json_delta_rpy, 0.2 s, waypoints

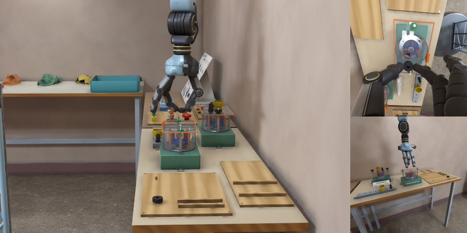R 547 -76 184, -1 0 -100, -97 26 1, 21, tips 0 -24 175, 30 95 176, 0 20 177, -30 95 176. Camera 5 -1648 484, 31 93 -20, 95 -31 0

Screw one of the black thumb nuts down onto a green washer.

{"arm": {"position": {"x": 2.5, "y": 39.7, "z": -7.5}, "rotation": {"roll": -0.2, "pitch": 0.1, "yaw": -0.3}, "grip": 0.04, "thumb": {"thumb_x": 0.0, "thumb_y": 6.8, "thumb_z": -2.0}, "index": {"index_x": 0.0, "index_y": -0.4, "index_z": 0.2}, "middle": {"middle_x": 0.0, "middle_y": -10.9, "middle_z": -3.9}, "ring": {"ring_x": 0.0, "ring_y": -0.4, "ring_z": 0.2}}}
